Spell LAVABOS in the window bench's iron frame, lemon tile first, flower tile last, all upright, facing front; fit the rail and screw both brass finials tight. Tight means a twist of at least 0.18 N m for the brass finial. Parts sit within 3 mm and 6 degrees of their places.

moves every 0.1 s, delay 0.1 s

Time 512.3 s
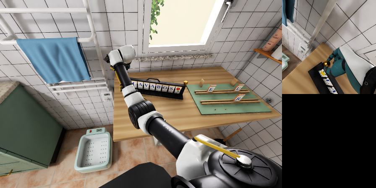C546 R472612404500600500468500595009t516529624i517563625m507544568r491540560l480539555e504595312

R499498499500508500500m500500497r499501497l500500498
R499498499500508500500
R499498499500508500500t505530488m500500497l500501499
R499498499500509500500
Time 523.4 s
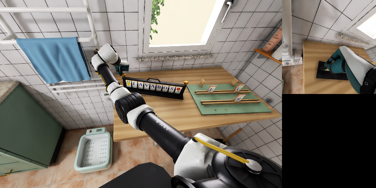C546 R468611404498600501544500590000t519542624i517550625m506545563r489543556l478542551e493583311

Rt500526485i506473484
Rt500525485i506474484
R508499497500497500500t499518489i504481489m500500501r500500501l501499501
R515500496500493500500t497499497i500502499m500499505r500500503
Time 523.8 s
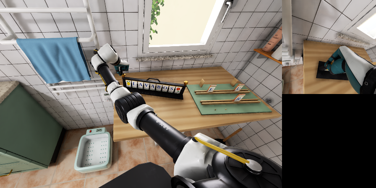C546 R468611404498600501543500590000t519542622i517550624m506545563r490543556l478542551e493583311

R517500496500490499500t497479500i498522502m500499509r501498508l501497505
R515500496500491498500t496475501i497525503m500499509r500499505l500498505
R514499497499494498500t498481502i496530503
R514499500t499492501i496530502m500500503r500500502l500500502
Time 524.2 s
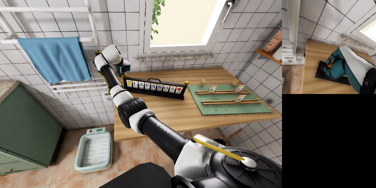C546 R470611403497600501531500595016t515519623i518556624m506544573r490541562l478539557e497589310

Rt500500501i496530502l501500502
Ri495530501r500500502
Rt500502500i495531501r500500502l500500502
Rt500502500i495517499l500500501
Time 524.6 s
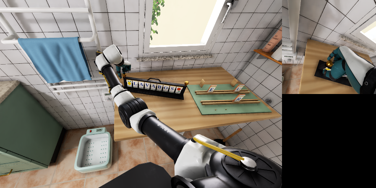C546 R473612404499600500531500595030t515519624i514585625m506544574r490541565l479539559e497589311

R499499498i500492501r500499501
R491497495i501485501
R486497494i502487501
R486497493t499501501i501493500
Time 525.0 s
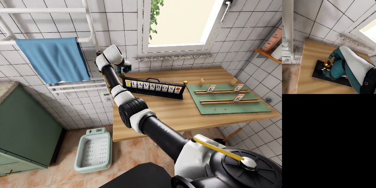C546 R470611403498600500532500595024t516520624i514576626m506544574r490540566l478539559e495588310

R489497494
R494497496
Ri500498500
hold
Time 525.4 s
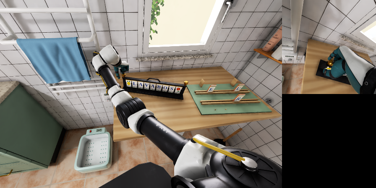C546 R467611402499600500532500595022t515521625i515573626m506544574r490540566l478539559e493588309

Ri500498500
hold
R500498499501495500500i500498500
R502498499501488500500i500498499
R504498500500482500500
R505499500500480499500i500501500
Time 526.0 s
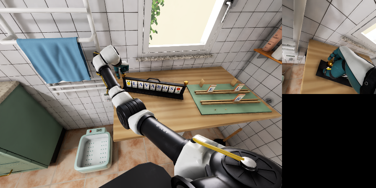C546 R468611402498600501522500597021t515521625i515571625m506544574r490540566l478539559e495590309

R505498501500480499500
R504499500500480499500
R504498501501480500500
R504498500501480500500
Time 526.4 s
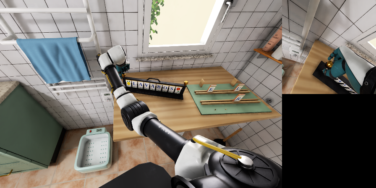C546 R470611403500600500496500600022t515521625i515573626m506544574r490540566l478539559e499593310

R504498500500480500500
R504499500500480499500
R503499500500484499500
hold
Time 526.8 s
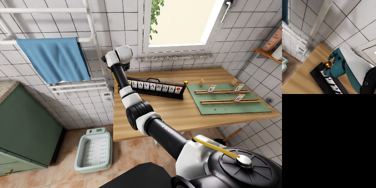C546 R471612404500600500470500595022t515521625i515573626m506544574r490540566l478539559e503595312

hold
hold
Rt500506500i500495500
hold
Rt500506500i500495500
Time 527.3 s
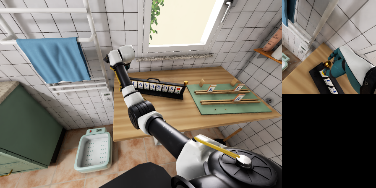C546 R471612404500600500466500594018t515524625i515570626m506544574r490540566l478539559e504595312

Rt500505500i500495500
Rt500505500i500495500
Rt500505500i500499500
Rt501507498i501491498
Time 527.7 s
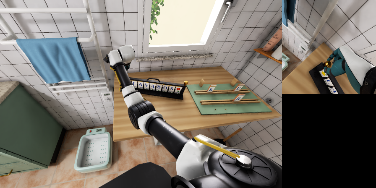C546 R471612404500600500466500594011t515529625i515567626m506544574r490540566l478539559e504595312

Rt502518493i503480493m500500497r500500498l500500498
R500498499t503528488i505470487r500500497l501500497
Rt503530487i505469486m500500497r500500497
Ri505470487m500500497r500500497l501501497
Rm500500497r500500497
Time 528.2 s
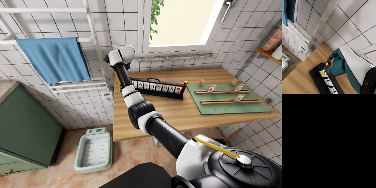C546 R471612404500600500466500594008t516531624i517564625m506544570r490540562l479539556e504595312

Rm500500497r500500497l500500498
Rm500500497r500500497l500500498
hold
Rm500500497r500501498l500501498
hold
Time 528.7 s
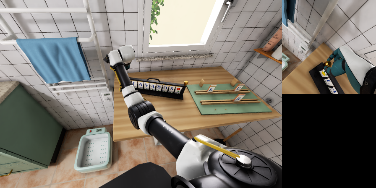C546 R471612404500600500466500594008t515531624i516564625m507544566r490540559l479540553e504595312

Rm500500497r500501498
hold
Rm500501498r499501499l500501499
hold
R501497499
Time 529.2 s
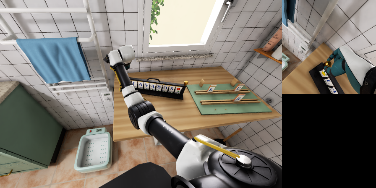C546 R472612404500600500466500594009t515531624i516564625m507545562r490542556l478542551e504595312

Rr500502499
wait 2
R501497498500503500500
R501497498500506500500
R501497498500508500500
